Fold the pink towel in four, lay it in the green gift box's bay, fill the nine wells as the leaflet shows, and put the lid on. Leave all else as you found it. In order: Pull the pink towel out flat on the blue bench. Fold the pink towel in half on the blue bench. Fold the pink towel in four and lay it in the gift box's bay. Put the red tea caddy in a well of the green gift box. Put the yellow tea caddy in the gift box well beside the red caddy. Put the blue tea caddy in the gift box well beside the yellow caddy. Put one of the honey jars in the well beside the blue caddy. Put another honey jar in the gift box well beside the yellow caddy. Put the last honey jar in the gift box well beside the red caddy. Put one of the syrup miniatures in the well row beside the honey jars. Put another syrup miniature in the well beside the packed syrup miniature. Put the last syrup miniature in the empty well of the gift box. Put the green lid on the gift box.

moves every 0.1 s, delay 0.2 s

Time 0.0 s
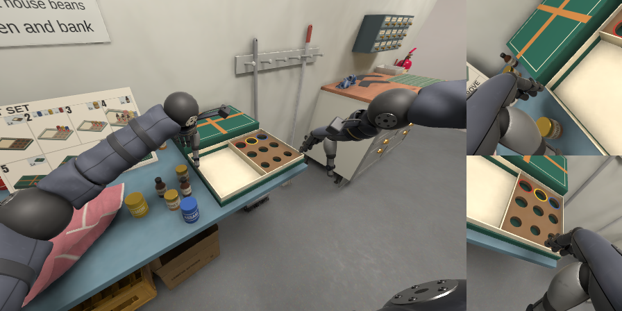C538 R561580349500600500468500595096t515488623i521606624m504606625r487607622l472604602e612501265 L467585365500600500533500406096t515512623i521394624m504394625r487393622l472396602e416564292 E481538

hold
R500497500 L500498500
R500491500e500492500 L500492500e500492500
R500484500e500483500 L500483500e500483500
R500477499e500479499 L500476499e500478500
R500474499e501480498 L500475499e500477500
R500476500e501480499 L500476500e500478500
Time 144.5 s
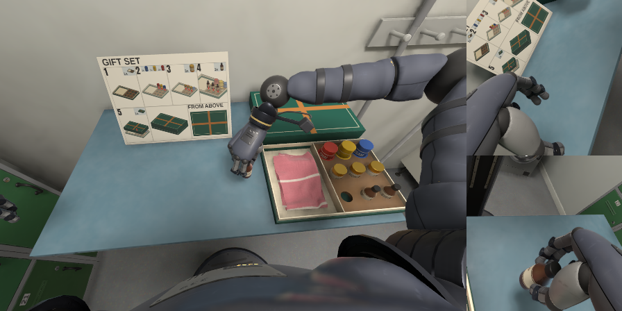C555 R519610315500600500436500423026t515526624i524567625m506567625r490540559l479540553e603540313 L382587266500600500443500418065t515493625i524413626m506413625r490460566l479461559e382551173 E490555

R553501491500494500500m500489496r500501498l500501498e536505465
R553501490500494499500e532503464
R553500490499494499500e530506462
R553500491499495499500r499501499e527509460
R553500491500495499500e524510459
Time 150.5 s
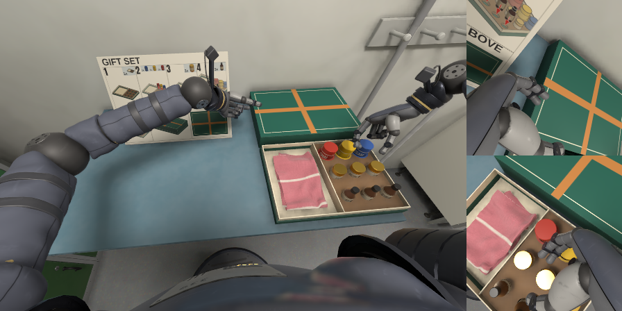C555 R604600333466568435468557576052t515513624i524580625m507580625r490540566l478539560e634549269 L520593371594530518534436431065t515493625i524413626m506413625r490460566l479461559e419574302 E490555

R514493538494526506500e492492523 L515509512500494496500e514506500
R513494538495527507500 L505507505500497498500e509506500
R512493539496527507500
R510496539496526508500 L499500500
R509497540497526508500
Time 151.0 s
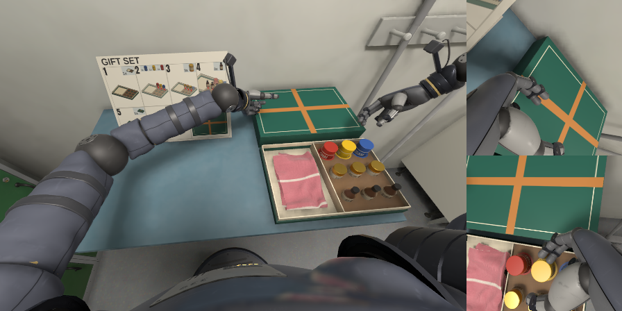C555 R611595356430555454500564577052t515513624i524580625m507580625r490540566l478539560e629546282 L531596379593521529535432436065t515493625i524413626m506413625r490460566l479461559e429578304 E490555

R509497540497527508500
R508497540497527508500
R507497539497526508500
R506498537498524508500e491509514
R504504527498518506500e494512509 Le500501499
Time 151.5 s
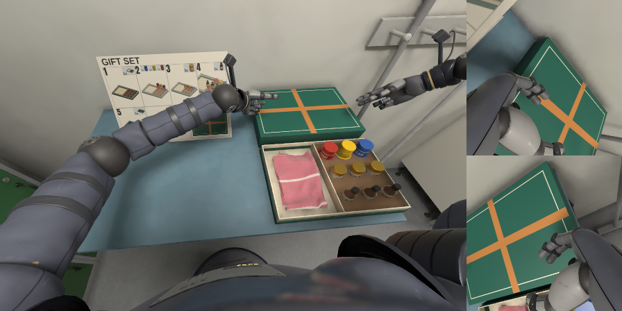C555 R615593382408538497528572564052t515513624i524580625m507580625r490540566l478539560e623548293 L530596379593521529535432435065t515493625i524413626m506413625r490460566l479461559e429578304 E490555

R503508516499511504500e495511504
R502506507500506502500
R500502501500502500500
hold
hold
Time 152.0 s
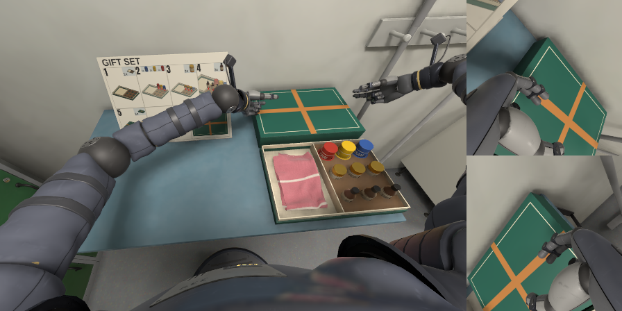C555 R617595391406532515534575556052t515513624i524580625m507580625r490540566l478539560e621552296 L530596379593521529535432435065t515493625i524413626m506413625r490460566l479461559e429578303 E490555

R500500500
hold
Lt505498500i500497499m500499500
Lt531480499i501482496m500490501r500501505l500500502
Lt552456486i502466490m500467498r498491535l500500514
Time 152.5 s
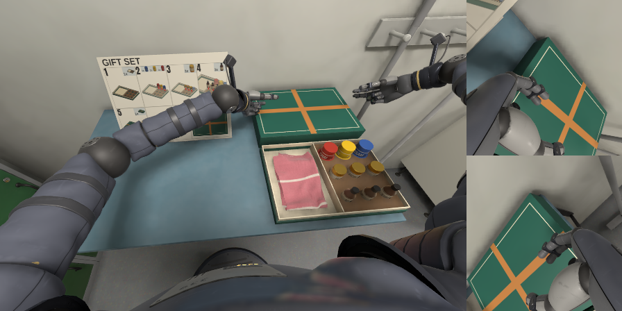C555 R617595391406532514535575556052t515513624i524580625m507580625r490540566l478539560e621552296 L530596379593521529535432435065t515493625i524413626m506413625r490460566l479461559e430578303 E490555

Lt549434468i502457480m499446486r494449554l492479540
Lt517427455i501468481m498452481r493405531l482437537
Lt488442460i501482486r495411500l481423514
Lt482467477i501491491m499490491l486441488
Lt490488491i501493493m500493492l497476486
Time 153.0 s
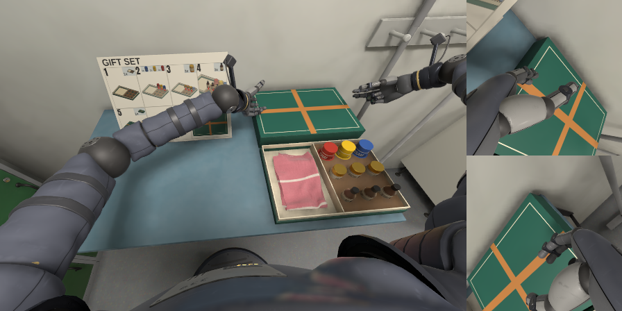C555 R617595391406532514535575556052t515513624i524580625m507580625r490540566l478539560e621552296 L530596379593521529535432435035t568409583i526364604m505354610r483376614l463406604e430578303 E490555

Lt496496498r499492492l501492493
Rt504503501i500504500m500501500 Lt498499501m500496496r499494494l501495495
Rt528516499i501519498m500513502r500500505l501500501 Li500499499l500496496
Rt549539487i502541489m499538499r499509535l500500514 Lr500498498
Rt549559469i502549480m498558487r494551554l492523541 Lr500499499
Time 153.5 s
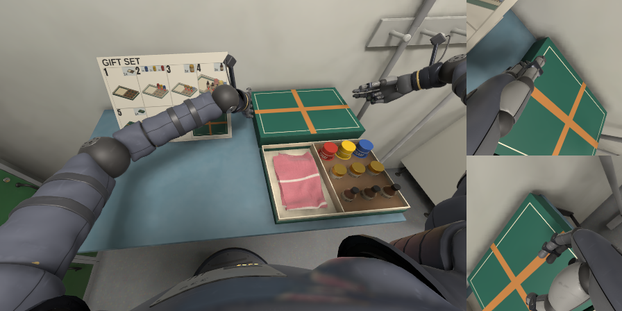C555 R617595391406532514535575556052t518514625i524582625m507581625r490540566l478539560e621552296 L530596379593521529535432435029t556396574i527357597m505347602r482357599l460379587e430578303 E490555

Rt521568456i501538479m498556476r493595531l483564537
Rt493556460r494589501l481577512
Rt484532477i500509492r498551482l487556489
Rt492512490i500507493m499505495r500514490l496523487
Rt493504498r500508492l500508493
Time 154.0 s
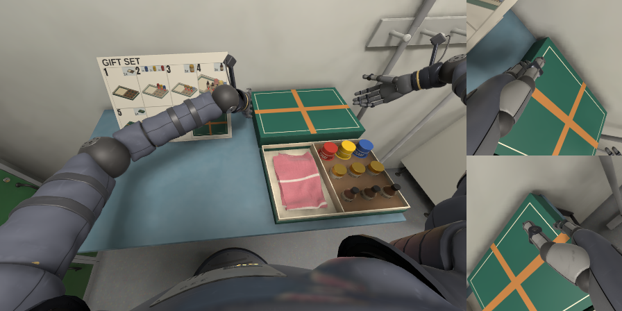C555 R617595391406532514535575556033t566596578i526638603m505650605r483632609l461606599e621552296 L530596379593521529535432435030t556396574i527356597m505346602r482356598l460378586e430578303 E490555

R499505500t496502500r499507493l501506494 L500506500
R499516500t496501502 L500516500
R500525500m500500499r500502498e497517504 L500525500
R500528501t499500500e495520505 L500528500e502513495
R499527500m501500500r500500499 L501527500e503510496
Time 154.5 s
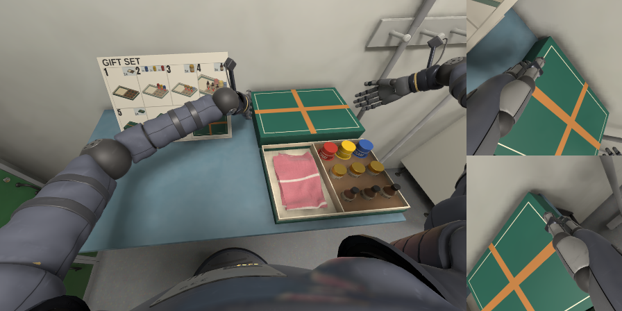C555 R617601391406532514534575556030t556603575i526644597m504654602r482645597l461623586e620555297 L531602379593521529535432435030t556396574i527356597m505346602r482356598l460378586e430581302 E490555

R497522499 L503521500
R494514499m500500501r500500499 L505515500
R492506499 L507506500
R492501499r500500501 L507501500
R492499499m500501498 L508500500
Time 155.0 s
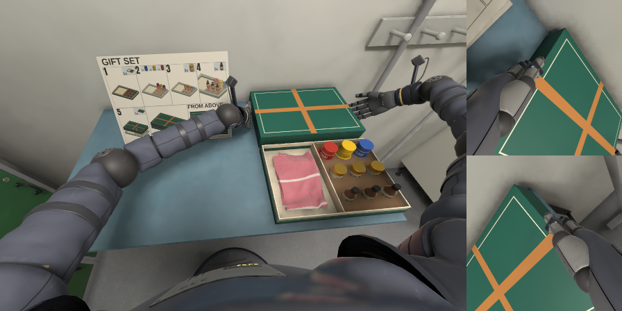C555 R614611391406532514534575556030t555604575i526644597m504654602r482645597l461623585e619561297 L533612380593521529535432435030t556396574i527356597m505346602r482356598l460378586e433586301 E490555

R492499499 L507500501
R491500499i500501499m500499500r500501499 L508499500
R491500499m500499501r500499500 L508499500m499502502
Rm500499501r500499501 Lm499503504
Rm500498502r500499500 Lm499504505
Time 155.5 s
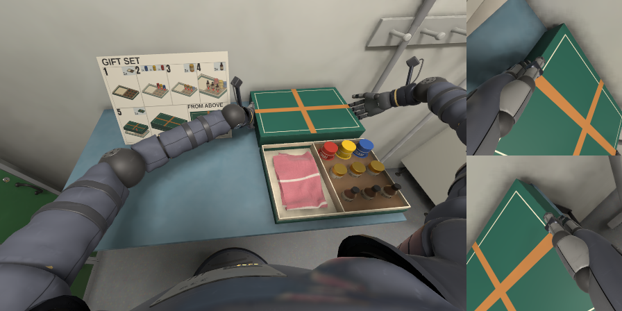C555 R612611390407533515536575556032t555604575i527646595m504655600r482647596l461623585e622560294 L535612380593522530537433436032t556396574i527355595m505344599r482354595l460378586e437586301 E490555

Ri501498502m500499501r500498502 Li499503503m499505506r500502503
Rm500497502r500497503l499500500
R495496500i501498501m500498501 L505496498i499503504r500503504
R494489500i500497502m500497502 L505489498m499505506
R494480500i500497503m500498500r500497503 L505479498i500503504m500506506
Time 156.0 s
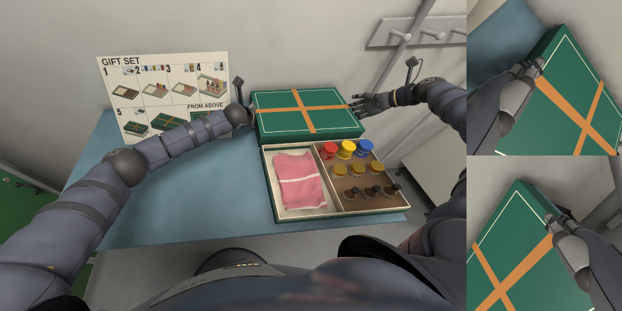C555 R612611390407534516537574556031t555604575i527645595m504655600r482646596l460623585e622559294 L536612380592523531538433436031t556396574i527355595m504345599r482354596l460378586e437585301 E490555

R494472500 L504471497m500506507e497486506
R494467499i500495505m501499499r501497504 L504465497i500504504m500507507e497482507
R494464499m501499499r501497504l501500500 L504463498e498483506
R494466500i500497504m501498500 L504465498i501503502m501507507r501502502e499485506
R494472500i500496504m500498501r501496505 L505471498i501503502e499486505
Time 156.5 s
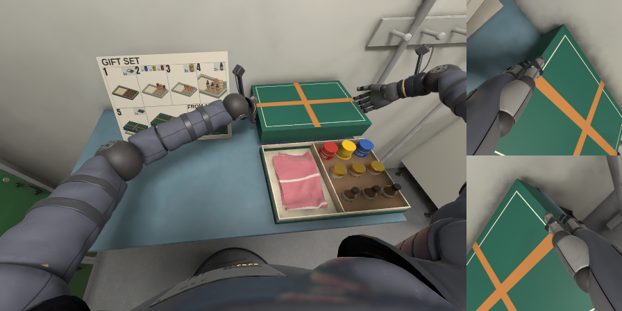C555 R612597390407534516537575555031t555604575i527644595m504655598r482646595l460623585e624554291 L536599380592523531538433437030t556396574i526357597m504346601r482355597l460378586e436579304 E490555

R494482500m500498503 L505480498i501503503m501507508r501502502e500492503
R494491500i500496505r501495506l500499501 L505489498i501501502r501502502
Ri500496506m500498504
Rr501495506l500499501 Li501502503
Rm500497504r502495506 Li500503503
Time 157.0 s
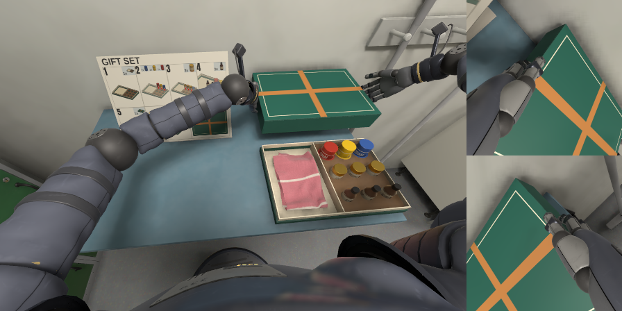C555 R612589390407534516537575555031t555604575i527645595m505654599r482646596l460623585e625552291 L536590380592523531538433437030t556396574i527356596m504346601r482355597l460378586e435574306 E490555

Ri500495506m500497504r502494506 Lr501502503
R494496493i500494506m500497504r502495506 L505495491
R495493483m500497505r501495506 L506492480m500508509
R496490472i500495506m500496506 L508489469i500503504r501502502
R497489463m500496505r501495505 L509488460501502497500r501501501e491505497
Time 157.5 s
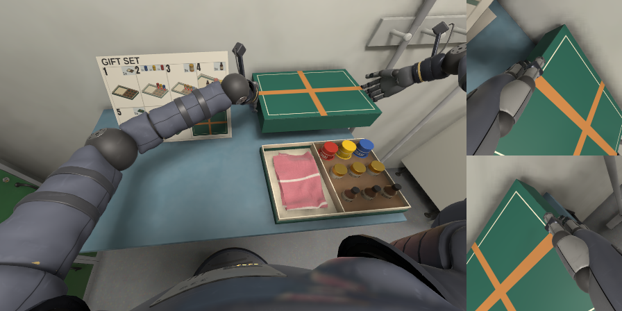C555 R612588387407534516537575555030t555604575i527643596m505654601r482645597l460622585e627551286 L536589377592523531538433437030t556396574i527357597m504346601r482355597l460378586e434574305 E490555

R497491458499497503500m500497504r502494506 L509490456i500503503m500508508
R497495458m500497504 L509495455r501502502e497518493
R497498458i500494506r501496504 L509497455r501503503e501525490
R497498458m499498503 L509497455500503497500m501509509e505529488
R497498457 L509497455i500503504e509533485
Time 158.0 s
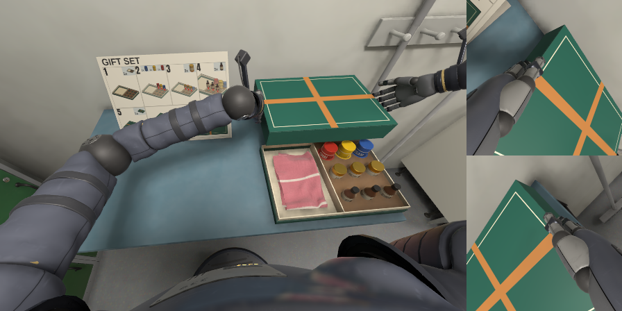C555 R614585368407534516537575555030t555604575i527643597m505654602r483645598l460622585e635550265 L537587358592523532539433437030t556396574i527357597m504346601r482355597l460378586e431581302 E490555

R497499456i500496504 L509498455e511534484
R497499456m500497503 L509498455e513531483
R497499457m500496504 L509497455e516532481
R497499457m500497503 L509497456i500502503r501502502e516527482
R497499457m500496504 L509497456e509511492
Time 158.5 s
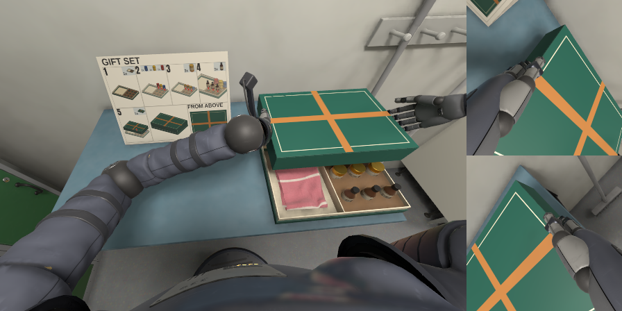C555 R616585345407535516537575555030t555604575i527643597m504654602r482645598l460622585e637548242 L539587335592523532539432437030t556396574i527357597m504346602r482355598l460378586e437598294 E490555

R497499457500497503500m500498502 L509497455i501502502m500509509e503495504
R497499457 L508498455r501502503e506497503
R496503463m500498501 L507503461m500509510e510510493
R495510473m500498501r501497503 L507509471e507518486
R495516484i500497503m500498500 L507515482i500501501e500518485
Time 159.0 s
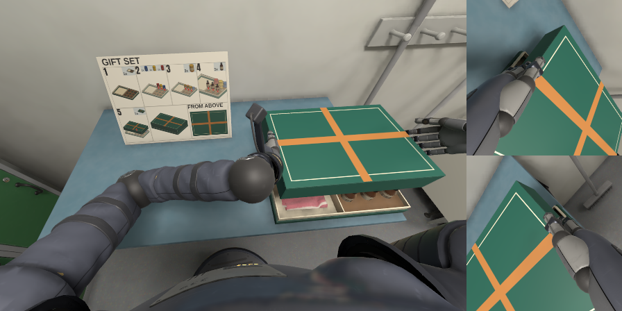C555 R618585323408535516538575555030t555604575i527643597m504653603r482644598l460622585e633547221 L541587312592523532539433437029t556396574i527357598m504347602r483355598l460378586e443600293 E490555

R494520493m500499499 L506519493r501501502e493514486
R493520499m500499498 L504519498i500501500m500508508e490515485
R493519500m500498500 L504517499i500501500m500509509r500501501e493519481
R494514499i500495506m500501497 L504512498i500501500m500508508r500501500e495517483
Rm500498503r501495506 L504505498i500501499
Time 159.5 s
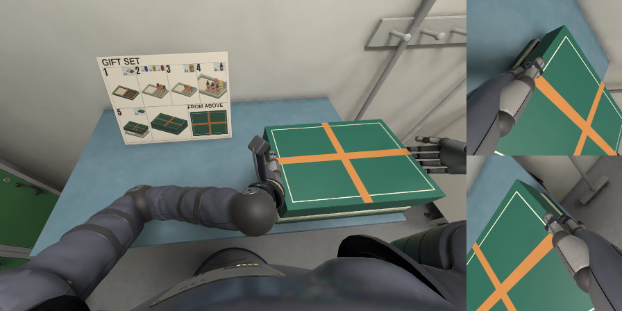C555 R618596317407534515537575555031t555604575i527645595m504655598r482646596l460623585e632548218 L542597306592523532539432437029t556396574i527357598m504346602r483355598l460378586e442609284 E490555

Ri500494507 Li501500498m501509508r501501501
Ri500493507m500498505 Li501499497r501502502
Ri500493507r501494507 Li501498496
Ri500493507 Li501498495m501509510r500502502
Li501497494m501509509
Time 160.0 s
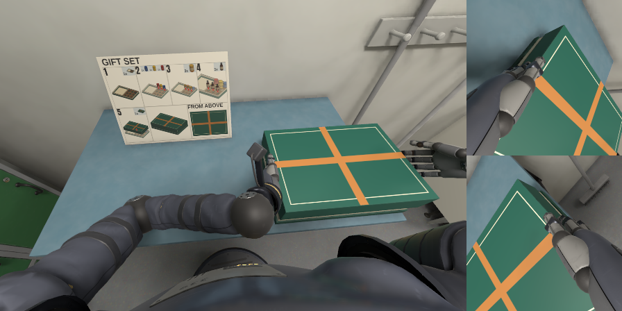C555 R618597317407534515537575555031t555604575i527644596m504655599r482646596l460623585e632549218 L542599306592523532539432437030t556396574i527357597m504347601r483355597l460378586e441611282 E490555

Ri500493508m501497504 Li501497494m501510511r500503503
Li500501500
Li499501502
Ri500494507r501495506 Li499502504
R494500500m500497503 L504498498i499502504m501512512
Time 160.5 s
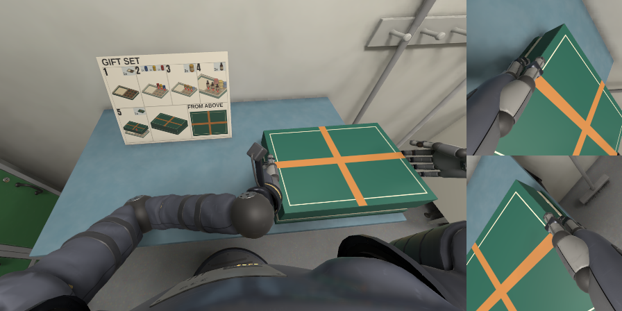C555 R618597317407534515537575555030t555604575i527643597m505654601r482645598l460622585e632549218 L542599306592523532539432437032t556396574i528354592m504345600r482355596l460378586e441611282 E490555

R494504500i500494506r501496504 L504502498502503497500i500502503r501503504e497505494
R493507500501498503500i500493507 L504506499m501512512e496509489
R493509500m500497504r501497503 L504508499m501512512r501504505e496510487
R493509499i500494506r501495505 L504508498501502497500i500501502r500503504e496510486
R493509499 L504508498e497510486
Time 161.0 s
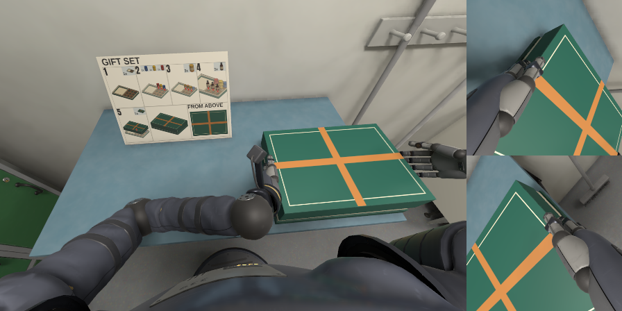C555 R618600317407534516537574556030t555604575i527643597m505654601r482645597l460622585e632549219 L542602306592523532539433437030t556396574i527356596m504346601r482355597l460378586e440614279 E490555

R494510499500497503500m500497503 L504508499501503497500m502513512e496510487
R493512500i499495505m499497503 L505508499i499500500e496510487
R493512501r499496504 L505508499r500502502e497509487
R493508500i498495505 L505505500i500501500m500512512e497506491
Rm499497503 Li500501501m499513512
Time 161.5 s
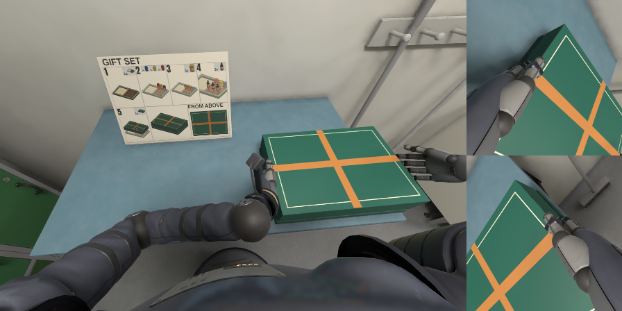C555 R618605317408535516538573557030t555604575i528643598m505653602r483644598l460622585e632550220 L542607306592523532539434436030t556396574i526356596m506347602r483356598l460378586e440619273 E490555

Ri499495505 Lr499502502
Ri499495505r500496504 Lm499512512
R495500500m500496504 L504498498m498512512
R502500500 L497498498e492505490
R509499501i499494506r500496505 L489498498e488510481
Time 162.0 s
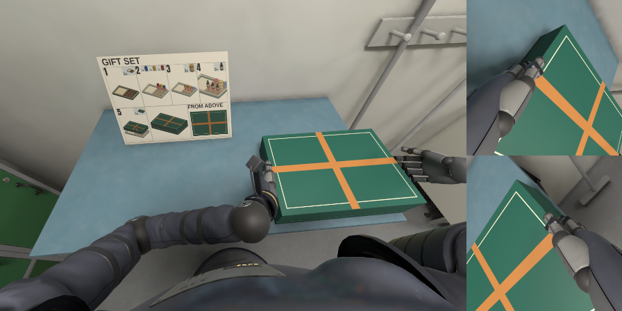C555 R618606317407534516537574557030t555604575i527643597m504654601r482644598l460622585e633551220 L542607306592523532539434436030t556396574i526356597m505347602r483356598l460378586e440619272 E490555

R516494502i499495505m500496504r500498503 L483494497m499510510r500499500e487511479
R519487502500499501500m500501500r500501499 L480487497m500506505r500498498e490508483
R517473501i501503497m501503497r500503496 L482473498m500499499e499501498
R513460501i501505495r500503496 L486460499m501490491e510493514
R512454501i501505495 L489454499e518489522
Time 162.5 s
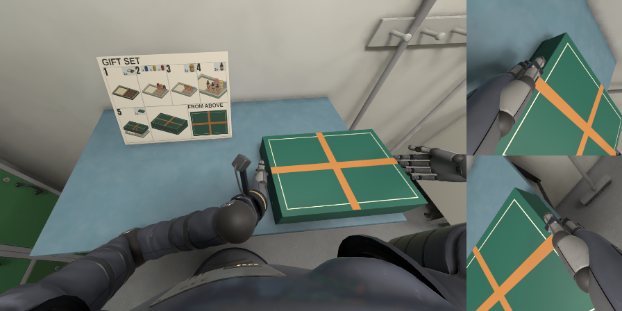C555 R626599318406532514534575557026t555604575i526638602m504652604r482642600l460622585e633551223 L533601305593521530536433435024t556396574i526357597m504358613r482355598l460378586e436623265 E490555

R511456501i500503497m500501499r500501499 L490456499m501494493e516483529
R508466501 L492466499m500498497e508478532
R505477501 L495477500m500500499e501479528
R501488500 L497488500m500501500e500488516
R500496500 L499496500m500496495e500496505
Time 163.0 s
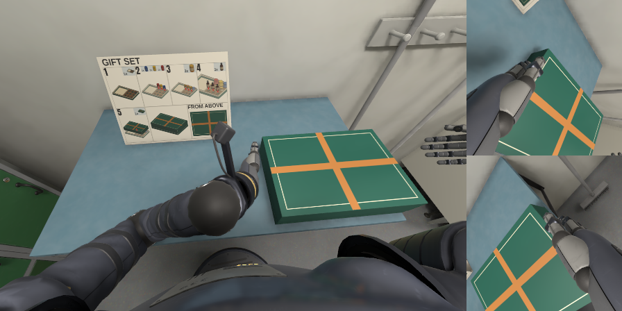C555 R631580318406533514534575557030t555604575i526643597m505653602r482645597l460622585e634548224 L529582304593521530536433435028t556396574i526357597m505350607r482355598l460378586e442614279 E490555

hold
hold
hold
L499500500
hold
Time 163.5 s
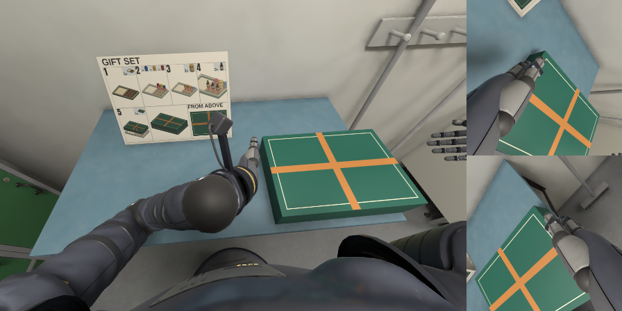C555 R631578318406532514534575557030t555604575i526643597m505653602r482645597l460622585e634548224 L528579304593521530536433435028t556396574i526357597m505350606r482355598l460378586e442613281 E490555

R499499500 Lm500501500
Lm500497496
Lm500496495
L500500500
R500500500
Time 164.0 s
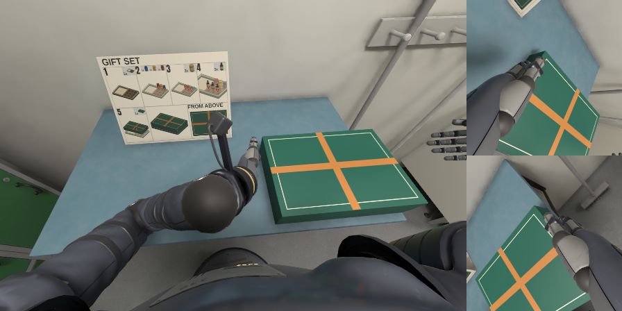C555 R631578318406532514534575557030t555604575i526643597m505653602r482645597l460622585e634548224 L528579304593520530536433435028t556396574i526357597m505350607r482355598l460378586e442613281 E490555

hold
hold
hold
hold
hold
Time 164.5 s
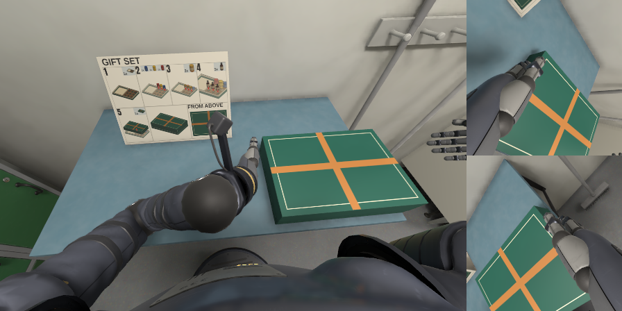C555 R631578318406532514534575557030t555604575i526643597m505653602r482645597l460622585e634548224 L528579304593520530536433435028t556396574i526357597m505350606r482355598l460378586e442613281 E490555

hold
hold
hold
hold
hold
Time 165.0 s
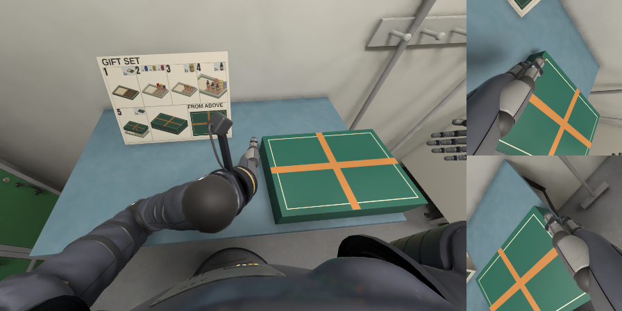C555 R631578318406532514534575557030t555604575i526643597m505653602r482645597l460622585e634548224 L528579304593520530536433435028t556396574i526357597m505350606r482355598l460378586e442613281 E490555

done
